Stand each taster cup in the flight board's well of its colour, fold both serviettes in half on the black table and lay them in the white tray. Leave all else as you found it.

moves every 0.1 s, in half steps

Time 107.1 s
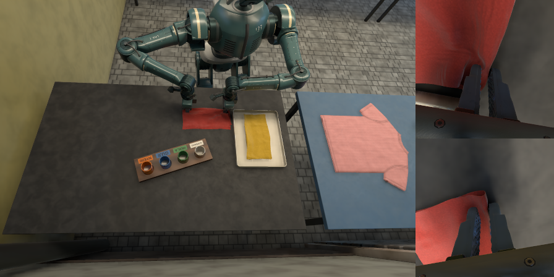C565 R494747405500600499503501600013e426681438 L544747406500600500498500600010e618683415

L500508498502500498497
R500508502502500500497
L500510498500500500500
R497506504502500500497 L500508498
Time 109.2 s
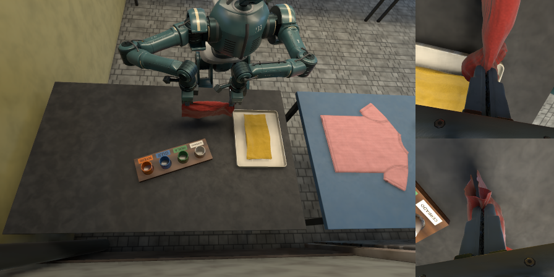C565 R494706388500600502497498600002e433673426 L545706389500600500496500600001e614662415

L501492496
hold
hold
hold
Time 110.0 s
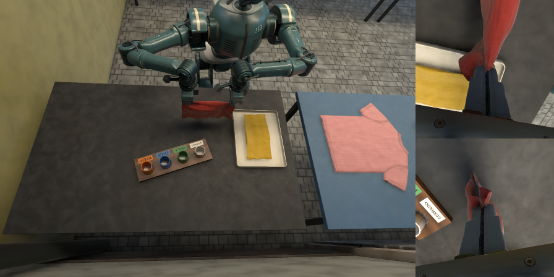C565 R495705388500600501497499600002e433673426 L545705389500600500496500600001e614661415

hold
hold
hold
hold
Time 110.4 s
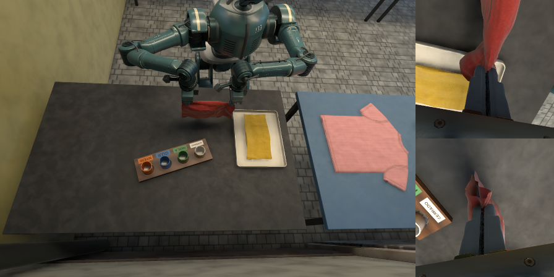C565 R495705388500600501497499600002e433673426 L545705389500600500496500600001e614661415

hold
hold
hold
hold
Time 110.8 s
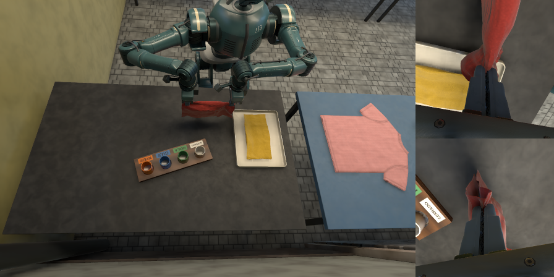C565 R495705388500600501497499600002e433673426 L545705389500600500496500600001e614661415

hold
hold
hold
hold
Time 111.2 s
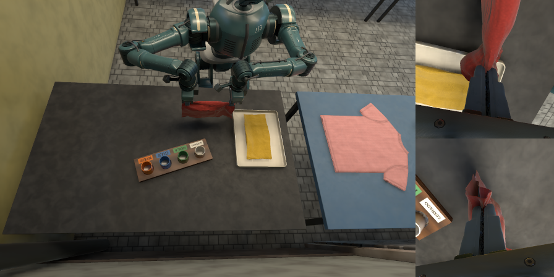C565 R495705388500600501497499600002e433673426 L545705389500600500496500600001e614661415

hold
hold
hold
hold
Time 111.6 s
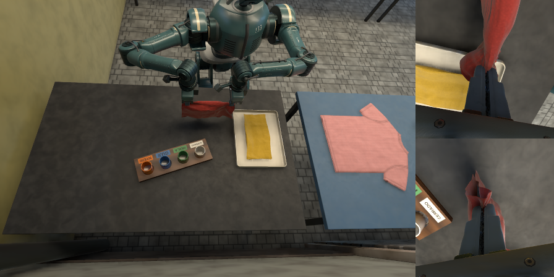C565 R495705388500600501497499600002e433673426 L545705389500600500496500600001e614661415

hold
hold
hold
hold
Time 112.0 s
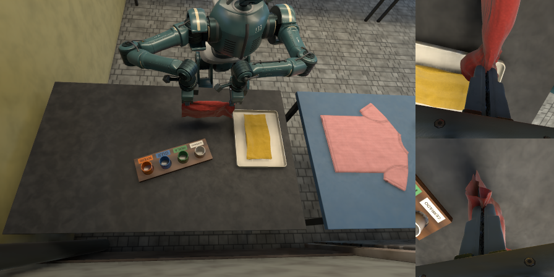C565 R495705388500600501497499600002e433673426 L545705389500600500496500600001e614661415

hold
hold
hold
R521502488496490499500 L518500503498490498500
R542502473490480498500 L537500507496480497500
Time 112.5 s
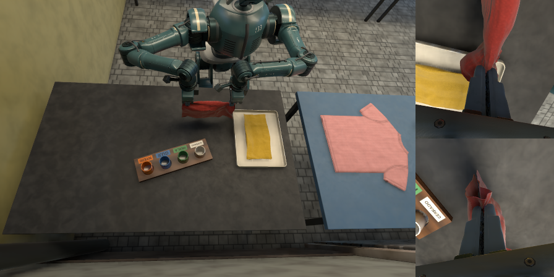C565 R496705387501600500494500600002e434673424 L546705389500600500494500600001e615661415

R561502461486472499500 L553502512496472499500
R570502456484466497500 L557502513498468500500
R574502455482464497500 L557500513498464498500
R574502453483466495500 L555500513496464497500
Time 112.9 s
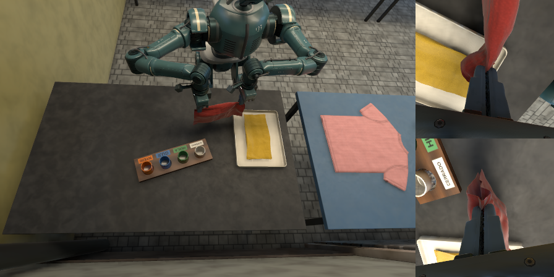C565 R510705378503599490471511595002e443673414 L558705392501600497471503596001e627661417

R578502456485466495500 L556500515496466497500e552490516
R580500456485464493500 L557500513496466497500e551492518
R582500457485464491500 L555500511496464497500e547492519
R582500457487464491500e549500467 L551500510498464498500
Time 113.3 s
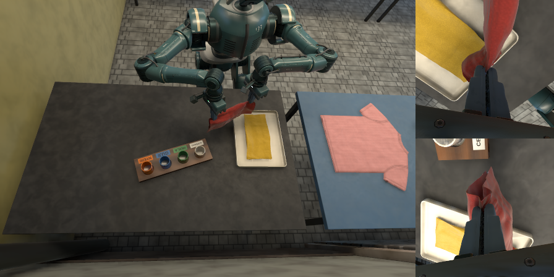C565 R527705369512598481449522583002e453674406 L569705394504600495448507585001e637660421

R583500459487464491500e547500470 L549500510498464498500
R585498460486464489500e548502473 L549500510496464497500
R587500462488466489500 L546500507496464497500
R589500462490466488500 L544500504499466496500
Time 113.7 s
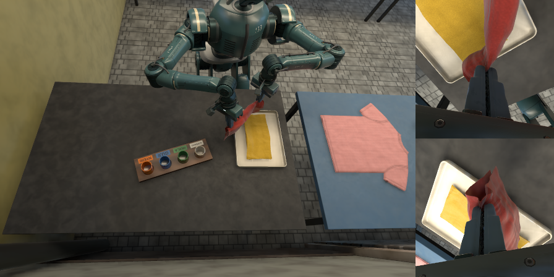C565 R545705360524594478431533565002e464674400 L579705396507600494427509568001e646659425

R590500465491464486500 L544500504499466496500
R590502467491464486500 L542500502499464496500
R592500469491464486500 L541500500499464496500
R594500469492466486500 L539500497499464496500
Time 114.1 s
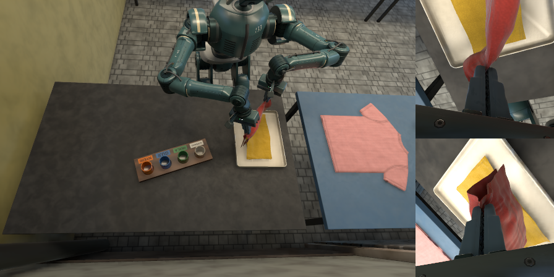C565 R565705353538590480420543542002e477676395 L589705397511599495412512547001e651658428

R593500471494466487500 L538500495498466498500
R594500476495464485500 L538500493498464498500
R596500478495464485500 L538500493499464496500
R596500480495466485500 L536500491499464496500
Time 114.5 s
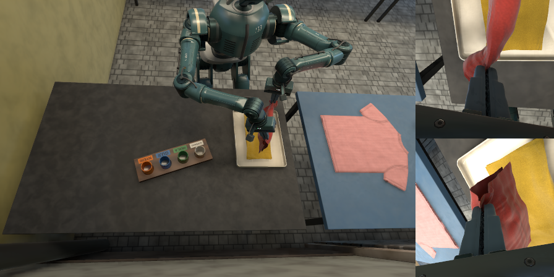C565 R585705348552585489417553520002e494678392 L597705396514599498404515522001e655658431

R593502481497466485500 L532504490499466496500
R587508482497466485500 L529510489499468496500
R568526487498476489500 L526526491499478496500e509504506
R544544492497488493500 L525542495500488498500
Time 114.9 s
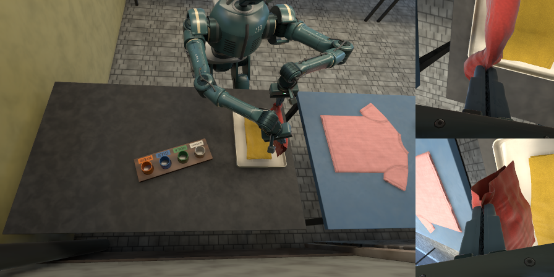C565 R603708345561579500421561500002e514679394 L603708394518598501402518500001e657659432

R517556495498496500500 L513556498500496500500
R496562497499500506500 L496562499
R472560499499500516500 L472558499
R452554497500500522500 L453552499
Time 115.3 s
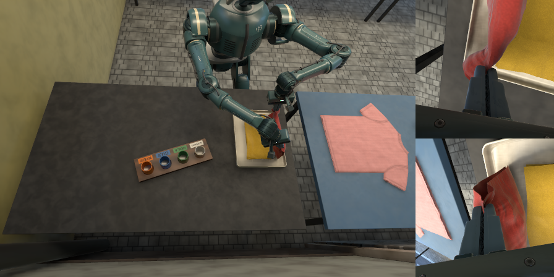C565 R603720344557582501418557498002e517684395 L603720393518598501402518499001e657665431

R443548499499500524500 L445550500
R443548499499500524500 L443550499
R443546499499500524500 L443546499
R445544500499500524500 L445542500e454516473
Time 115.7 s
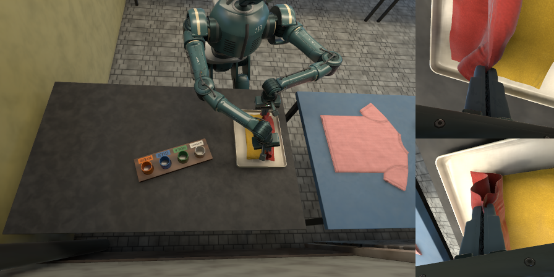C565 R592730344542591500409542498002e512685394 L591731393518598501402518499001e648670424

R449538500500500522500 L449538500
R451534499500500520500 L451534501
R453530499500500518500 L453532501
R453530499500500518500 L453528499
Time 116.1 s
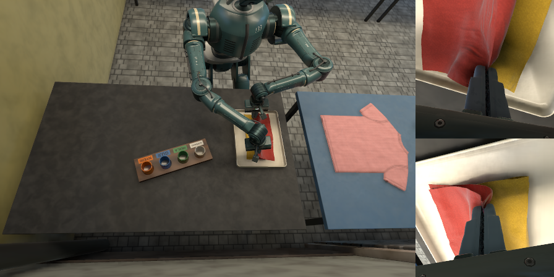C565 R581738344528596500404528498002e509686394 L580738393518598501402518499001e639674420

R455528499501500516500 L455526499
R459524500499500514500 L462522499
R476514499500500510500 L476514499
R492504500
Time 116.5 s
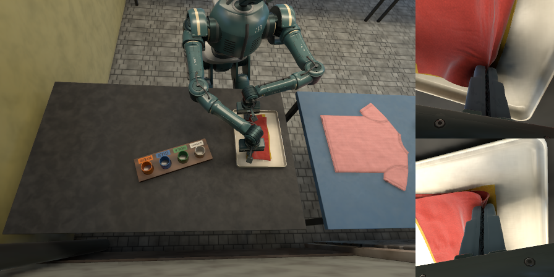C565 R573743344518598500402518498002e506687394 L572743393518598501402518499001e632677417

L500500500500498502500
hold
hold
R500500500500500500516 L500500500500500500516
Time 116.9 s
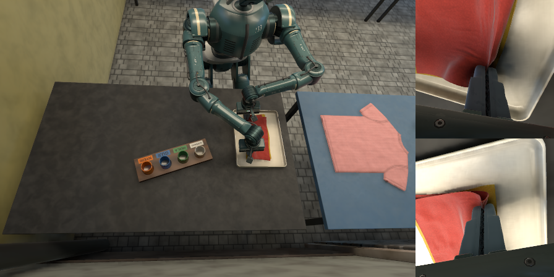C565 R573743344517598500402517498002e506687394 L572743393517599501402517498001e632677417

hold
hold
hold
R500496500 L502496500
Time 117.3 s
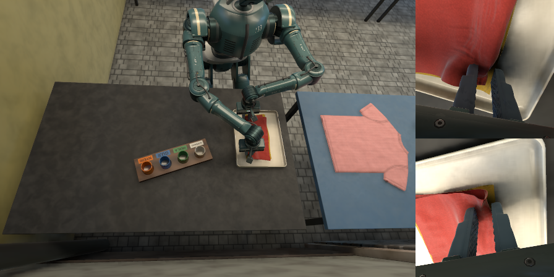C565 R573743344517598500402517498018e506687394 L572743393517599501402517498017e632677417

R500478500 L502478500
R500454500 L500456500
R500432502500502500500 L500434502e502458502
R499420504500502500520 L498422508500502498520
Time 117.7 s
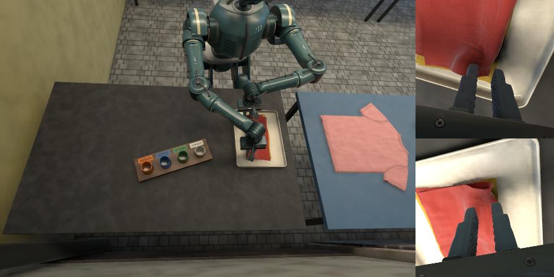C565 R573734344518598500402518498018e506683393 L572735393517599501401517498017e633672418

R496420520 L497420524500502500500
R494426533500500502536 L494428544500500502536
R491438545499500504500 L493438558499500504500
R490444551501500504538 L489444565501500504537
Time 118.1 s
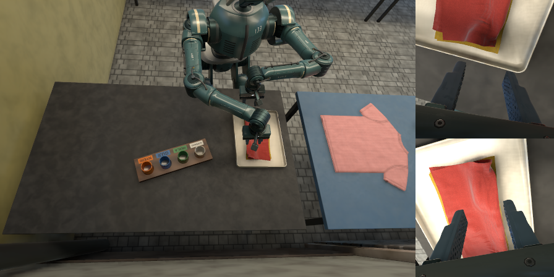C565 R572719350516599499401516499050e501676392 L571719401516599500401516499050e635664419

R489446555501500504500 L491446568
R490448553501500504526 L491448566502500502525
R491454545501500504500 L491456555
R494466533 L494466544500500502500
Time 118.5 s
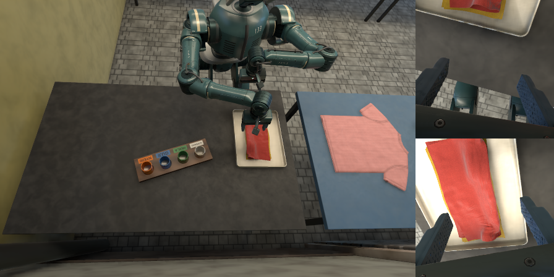C565 R570708361513599500401513499085e496671392 L569708414514599500401514499084e636658421

R497482518 L495482524
R499494506500500500500 L498494508
hold
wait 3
R502502500
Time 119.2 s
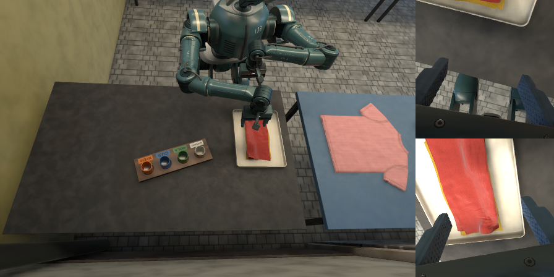C565 R569705364513599500401513499085e495670393 L569705417513599500401513499084e636657421

hold
R502500498
hold
hold
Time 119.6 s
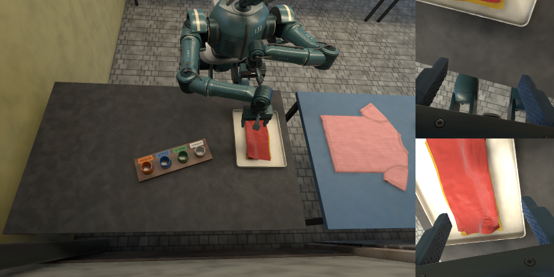C565 R569705363513599500401513499085e495670393 L569706417513599500401513499084e636657421

hold
R480500498 L513516486501500504490
R458500498 L528534471501500506473
R436502494 L541550457501500506500
